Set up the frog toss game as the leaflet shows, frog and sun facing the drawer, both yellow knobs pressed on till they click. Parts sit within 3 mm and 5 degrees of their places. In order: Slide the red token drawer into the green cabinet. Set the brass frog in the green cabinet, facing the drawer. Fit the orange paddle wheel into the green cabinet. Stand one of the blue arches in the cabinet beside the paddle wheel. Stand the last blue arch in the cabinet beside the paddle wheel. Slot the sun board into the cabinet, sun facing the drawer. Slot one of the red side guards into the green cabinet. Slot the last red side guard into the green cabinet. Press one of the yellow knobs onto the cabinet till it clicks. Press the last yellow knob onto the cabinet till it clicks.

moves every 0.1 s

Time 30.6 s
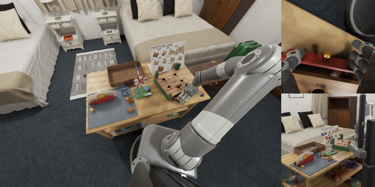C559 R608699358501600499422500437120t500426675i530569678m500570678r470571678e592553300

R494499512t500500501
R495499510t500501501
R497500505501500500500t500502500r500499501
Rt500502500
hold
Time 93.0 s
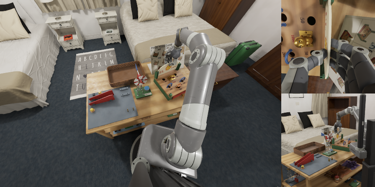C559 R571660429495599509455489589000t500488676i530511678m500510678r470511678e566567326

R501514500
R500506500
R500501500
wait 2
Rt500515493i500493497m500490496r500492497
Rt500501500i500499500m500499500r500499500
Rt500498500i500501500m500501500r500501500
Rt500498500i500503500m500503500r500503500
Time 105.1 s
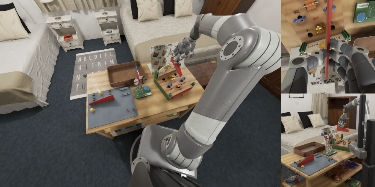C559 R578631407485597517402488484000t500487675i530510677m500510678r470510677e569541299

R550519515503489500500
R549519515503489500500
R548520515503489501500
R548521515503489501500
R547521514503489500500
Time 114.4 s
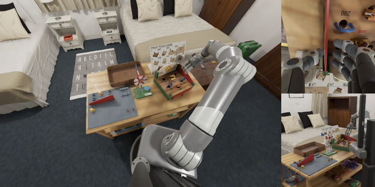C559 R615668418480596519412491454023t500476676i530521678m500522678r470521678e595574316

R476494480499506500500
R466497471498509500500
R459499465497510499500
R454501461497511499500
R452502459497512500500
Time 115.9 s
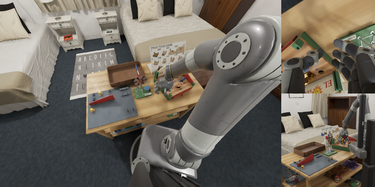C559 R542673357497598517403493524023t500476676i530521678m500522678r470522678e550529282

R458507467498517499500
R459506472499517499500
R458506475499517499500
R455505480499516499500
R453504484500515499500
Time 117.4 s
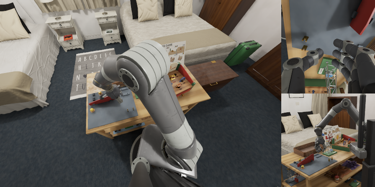C559 R451677343516598513451497587023t500476676i530521678m500522678r470522678e499545289

R438500511502510499500
R438500512502510499500
R441502510502510500500
R447503509502508500500
R459504508502506500500
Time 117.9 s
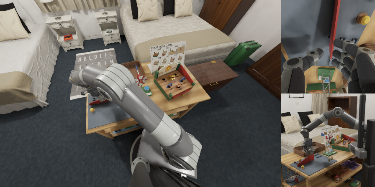C559 R419678349522597512469495595023t500476676i530521678m500522678r470522678e478566293

R472506505502504501500
R485504503501502501500
R495501501
hold
hold
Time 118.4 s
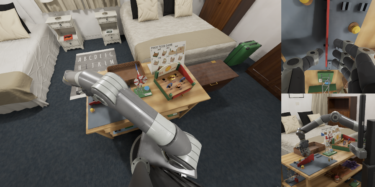C559 R411680350522597512473494596023t500476676i530521678m500522678r470522678e472574294

hold
hold
R500507501
R500515501
R500521500
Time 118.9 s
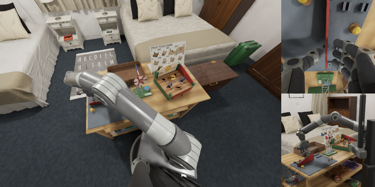C559 R411683351522597512473494596023t500476676i530521678m500522678r470522678e472575294

R501522500
R501519500
R500515500
R500508499
hold
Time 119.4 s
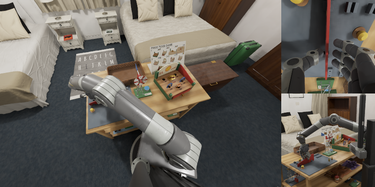C559 R411692351522597512473494596023t500476676i530521678m500522678r470522678e470580295

R500499500
Rt500505500i500497500m500496500r500497500
Ri500496500m500495500r500496500
Rt500505500i500496500m500495500
Rt500505500i500496500m500495500r500496500
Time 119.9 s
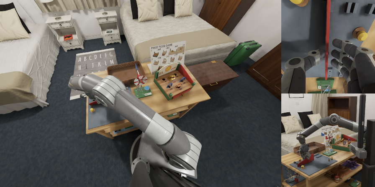C559 R411692351522597512472494596014t500480676i530518678m500518678r470519678e470580296

Rt500505500i500496500m500495500r500496500
Rt500505500i500496500m500495500r500496500
Rt500505500i500496500m500495500r500496500
Rt500505500i500496500m500495500r500496500
Rt500501500i500496500m500499500r500496500
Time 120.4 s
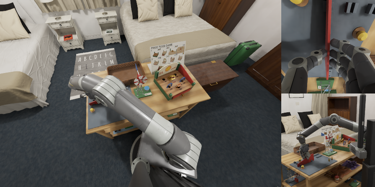C559 R411692351522597512472494596003t500486676i530513678m500512679r470513678e470580296

R500500500500501500500i500495500r500501500
Rt500500499i500495500r500501500
Rt500508497i500498499m500495498r500497499
Rt500519492i500494497m500489496r500490497
Rt500529485i500488494m500484494r500485494
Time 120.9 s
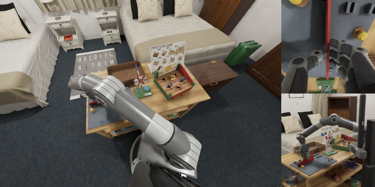C559 R411692351522597512473494596001t500487676i530510678m500511678r470512678e470580296

Rt500530483i500486493m500483493r500484493
Ri500485493
Rm500483492
Rt500528484
hold
R501498500
R501491500
R502483500
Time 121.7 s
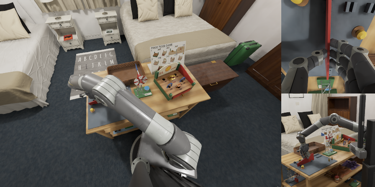C559 R411690351522597512473494596000t500488676i530510678m500511678r470512678e470579295

R508480498500497501500
R518483496499494501500
R533487495498490501500
R545491494498486501500
R553493492497484502500
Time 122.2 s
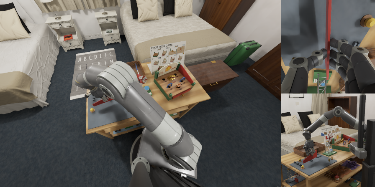C559 R427683348517598513456495590000t500488676i530510678m500511678r470512678e481562294

R556495490497482502500
R557496490498482502500
R556497490498483501500
R556496490498483501500
R556495489498482501500
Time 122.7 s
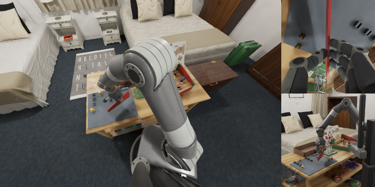C559 R458680343508599515428495569000t500488676i530510678m500511678r470512678e504542290

R557494489498482501500
R556493488499483501500
R555492488499483501500
R554491488499483501500
R553490490500483501500
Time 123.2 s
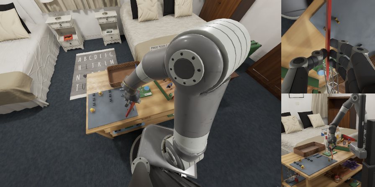C559 R488676336500599515409493541000t500488676i530510678m500511678r470512678e526531281

R551489493500483501500
R546489499500485501500
R541488506500486501500
R539488511501486501500
R538487516501486501500
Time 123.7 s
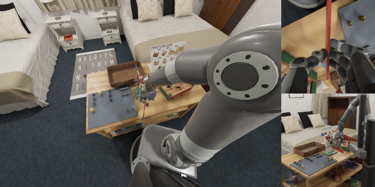C559 R512670338492598516401490514000t500488676i530510678m500511678r470512678e541525270

R537485520501486501500
R536483527501486501500
R537482533502485500500
R536481539503485500500
R533481542502486501500
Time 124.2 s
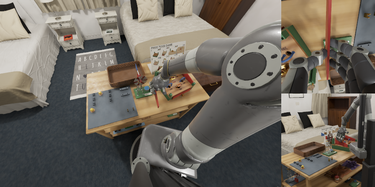C559 R532660356485598516402488486000t500488676i530510678m500511678r470512678e548526270

R531481543502486501500
R531481544503487501500
R530482543503488501500
R529484543503488501500
R526488538503489500500
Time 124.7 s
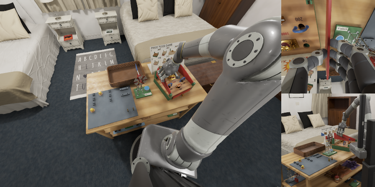C559 R549650379479597516408486462000t500488676i530510678m500511678r470512678e558530283

R520493530503491500500
R513500519503494500500
R506507509
R502508502
hold
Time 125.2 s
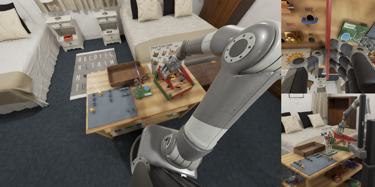C559 R554652386478596517411487455000t500488676i530510678m500511678r470512678e563535290

Rt500527485i500485493r500484493
hold
hold
R499501501
R499503501
R500506501499500499500
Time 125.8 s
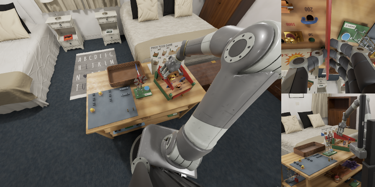C559 R553653387478596517411488455000t500488676i530510678m500511678r470512678e563535290

R500509500
R500514501
R500519501
R499521501
R499520501
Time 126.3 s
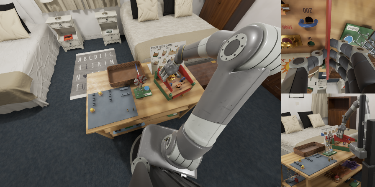C559 R553662387479596516411488455000t500488676i530510678m500511678r470512678e565538295

R499519501
R500516500e500505508
R500517499e501505508
R500518499e503506509
R501518500e504507509
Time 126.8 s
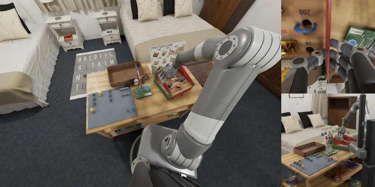C559 R553672387479596516411488455000t500488676i530510678m500511678r470512678e566541300

R500515500e503506507
R500509500e502504504
Re501501501
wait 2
Rt500526486
Rt500513495i500493497m500492497r500492497
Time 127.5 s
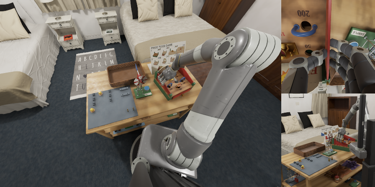C559 R553676387479596516411488455000t500488676i530510678m500511678r470512678e567543302

R500500499t500499500i500501500m500500501r500501500
Rt500498500i500502500m500502500r500502500
R500500500t500498500i500503500m500503500r500503500
Rt500497499i500503500m500504499r500503500
Rt500492499i500508500m500509499r500508500
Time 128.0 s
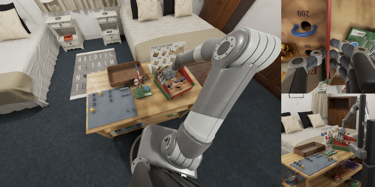C559 R553676387479596516411488455006t500485676i530513678m500514678r470515678e567543302

Rt500491500i500508500
Rt500493500i500507500m500506500r500505500
hold
hold
R500494500
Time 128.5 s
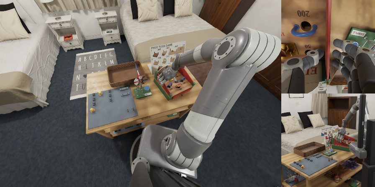C559 R553676387479596516411488456022t500476676i530521678m500521678r470521678e567543303

R500484500t500499500i500501500m500501500r500501500
R498473498t500492500i500508500m500508500r500508500
R493464494
R485459487499502500500
R475455480498504500500
